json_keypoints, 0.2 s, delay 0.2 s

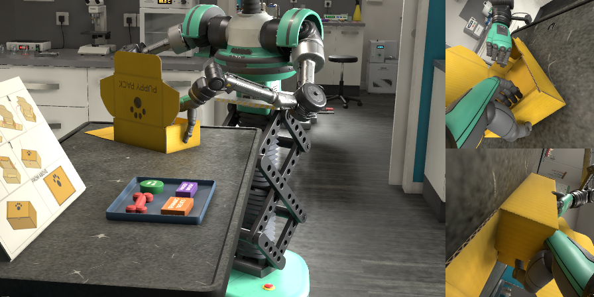R 569 -110 46, 91 1 -41, 0 100 1, 0, tips 17 36 108, 20 50 108, 6 45 63, -10 43 56, -22 42 51. L 543 87 37, 20 -8 -98, 3 100 -7, 48, tips 15 -17 124, 21 -81 125, 4 -79 125, -12 -77 122, -27 -79 109. Base. Camera 2000 1317 484, -78 -57 -25, -59 81 2
{"right": {"points": [459.4, -110.6, 95.7, 568.7, -119.9, 46.1, 568.6, -99.9, 46.3], "thumb": [16.8, 36.2, 107.7], "index": [19.5, 49.5, 108.3], "middle": [6.3, 45.4, 62.7], "ring": [-10.5, 42.5, 55.6], "little": [-21.9, 41.6, 50.8]}, "left": {"points": [519.6, 96.8, 154.3, 544.1, 121.2, 34.5, 542.0, 53.5, 39.5], "thumb": [14.9, -16.8, 124.2], "index": [20.7, -80.7, 125.1], "middle": [3.7, -78.6, 125.0], "ring": [-12.1, -77.3, 121.5], "little": [-27.4, -78.9, 109.0]}, "base": [0.0, 0.0, 0.000]}

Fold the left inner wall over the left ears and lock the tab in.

{"right": {"points": [458.5, -111.2, 84.3, 570.1, -120.3, 40.0, 569.9, -99.9, 40.1], "thumb": [19.9, 58.0, 92.3], "index": [23.6, 31.6, 92.7], "ring": [-10.2, 42.4, 55.6], "little": [-21.2, 40.8, 51.6]}, "left": {"points": [531.1, 79.1, 143.8, 544.1, 117.4, 28.1, 542.5, 68.5, 22.3], "thumb": [15.1, -29.1, 122.9], "index": [20.6, -72.8, 125.1], "middle": [4.2, -71.6, 124.9], "ring": [-12.1, -72.0, 121.5], "little": [-27.5, -75.1, 108.9]}, "base": [0.0, 0.2, 0.000]}
